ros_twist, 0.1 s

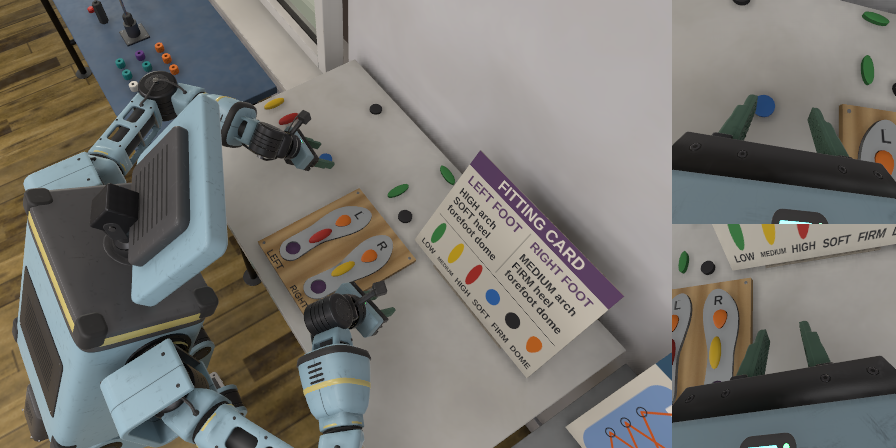R 516 -270 111, 68 8 -73, 12 -99 0, 39. L 639 185 70, 70 -3 -71, -6 -100 -2, 66. Base. Camera 198 -644 1237, 26 46 -85, 85 -53 -3

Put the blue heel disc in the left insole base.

right_twist: {linear: {x: 0.000, y: 0.000, z: 0.000}, angular: {x: 0.00, y: 0.00, z: 0.00}}
right_gripper: {position: 0.039}
left_twist: {linear: {x: 0.047, y: 0.083, z: -0.087}, angular: {x: 0.00, y: 0.00, z: 0.00}}
left_gripper: {position: 0.066}
cmd_vel: {linear: {x: 0.000, y: 0.000}, angular: {z: 0.00}}
